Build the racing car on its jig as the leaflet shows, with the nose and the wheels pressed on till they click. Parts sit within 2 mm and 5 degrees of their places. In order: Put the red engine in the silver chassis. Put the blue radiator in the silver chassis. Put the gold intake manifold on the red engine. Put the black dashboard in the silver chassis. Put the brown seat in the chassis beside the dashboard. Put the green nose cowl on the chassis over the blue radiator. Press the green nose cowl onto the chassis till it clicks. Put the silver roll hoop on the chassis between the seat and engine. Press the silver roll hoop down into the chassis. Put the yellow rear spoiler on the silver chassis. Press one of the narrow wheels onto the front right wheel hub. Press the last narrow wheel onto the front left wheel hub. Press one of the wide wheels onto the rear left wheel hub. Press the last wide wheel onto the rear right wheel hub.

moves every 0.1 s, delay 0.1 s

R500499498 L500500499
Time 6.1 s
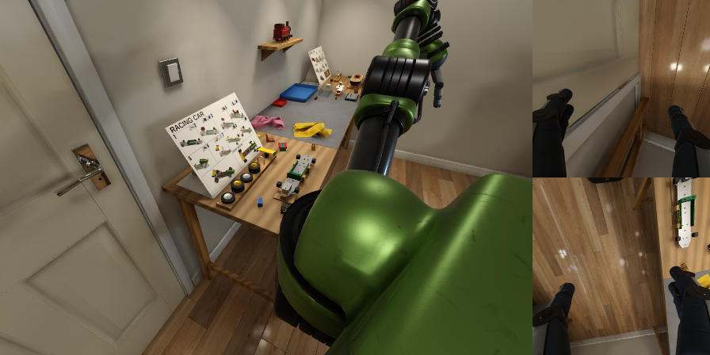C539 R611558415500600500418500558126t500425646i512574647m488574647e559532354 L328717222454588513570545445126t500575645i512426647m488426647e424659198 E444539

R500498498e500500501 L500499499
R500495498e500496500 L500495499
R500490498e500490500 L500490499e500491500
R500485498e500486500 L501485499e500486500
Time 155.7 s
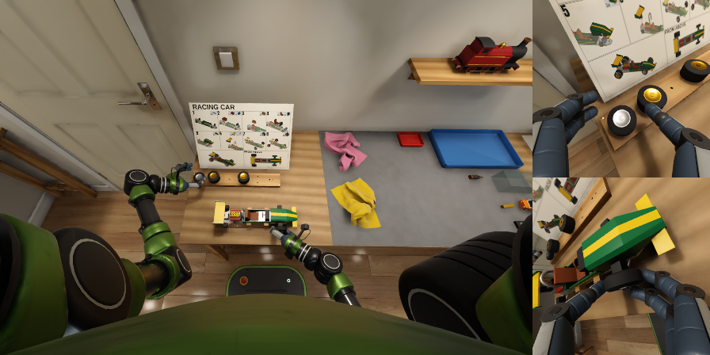C562 R511711299463571560579558480036t500473645i512534647m488518644e571639193 L423702361542557571579516441064t500542645i512460647m488460647e432654261 E500562

R501499495t500521493i500475494m500493498
R501499494t500520493m500495499
R501499494t500519494i500477495m500499500
Rt500517495i500478496m500500501
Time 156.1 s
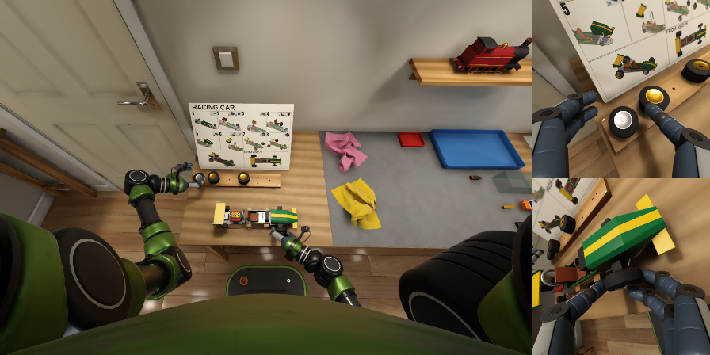C562 R511711297463571560579558480035t500473645i512534647m488515643e573638191 L423702360542557571579516441064t500542645i512460647m488460647e432654259 E500562

Rt500516495i500479496m500502501
Rt500515496i500479496
Rt500514496i500480496m500503501
R501500496t500513497i500481496
Rt500512497
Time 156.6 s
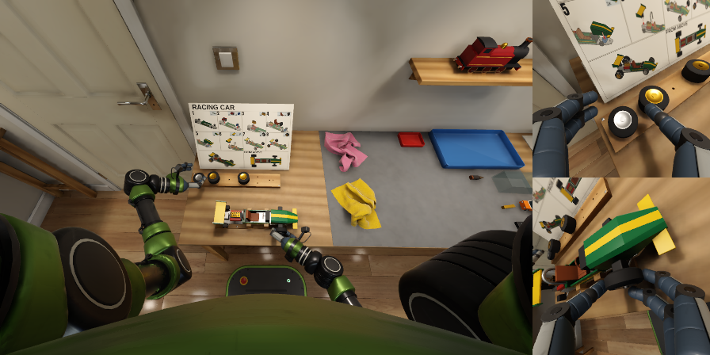C562 R511711297463571560579559480036t500473645i512535648m488517644e574638191 L423702360542557571579516441064t500542645i512460647m488460647e432654259 E500562

hold
Rt500511497i500482496
Rt500509498i500487498 L500500499
Rt500503499i500495499 L500505498
R501499496t500499500i500501500 L499512498
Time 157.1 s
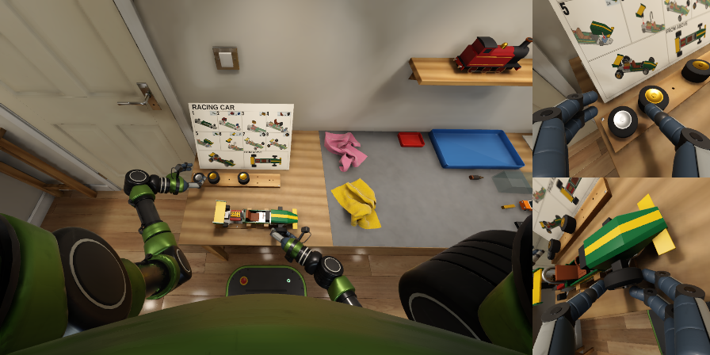C562 R511711297463570560578559480037t500472645i512535647m488518644e574638191 L423703360542557571579516441064t500542645i512460647m488460647e432654259 E500562

R501499495t500498500i500502500m500502500 L499519498
R501498494t500497500i500503500m500504500 L499523498499500500500
R503495488t500496500i500504500m500505500 L500521499
R504488481499500500500t500490500i500509500m500517502 L500516500
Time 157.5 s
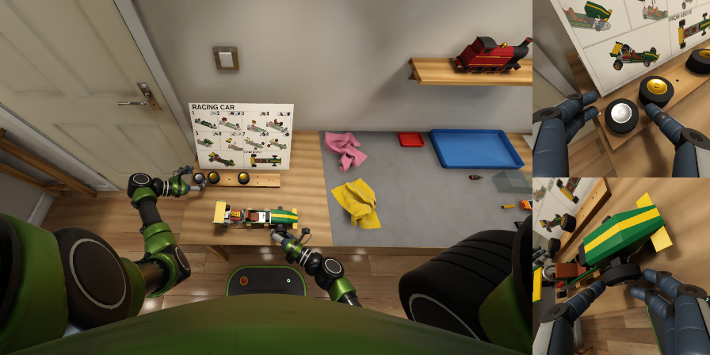C562 R511710295463571560579559480042t500469645i512537648m488520644e575637191 L423710360542557570579515441065t500542645i512460647m488460647e431654261 E500562

R506473477498500499500i500505499m500517502
R506458479498500498500i500500499 L501503499
R506445483497500498500i500496499m500507500
R505440487497500498500
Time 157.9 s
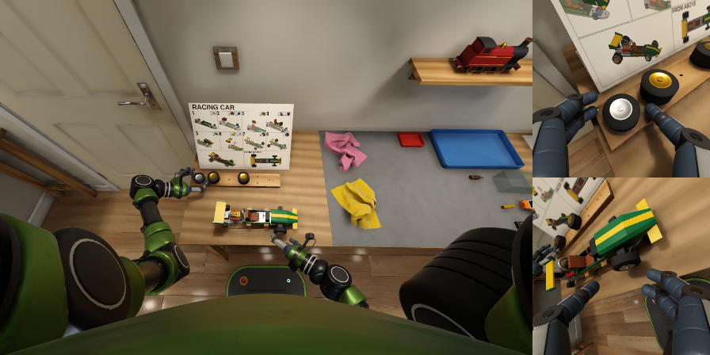C562 R513700288464573558580557479062t500461645i512542647m488536646e585630187 L423712360542557570579515441064t500541645i512460647m488460647e430653262 E500562

R504442491497500498500m500502500
R503448493498500498500
R503458494
R502468495499501499500 Lt500502501
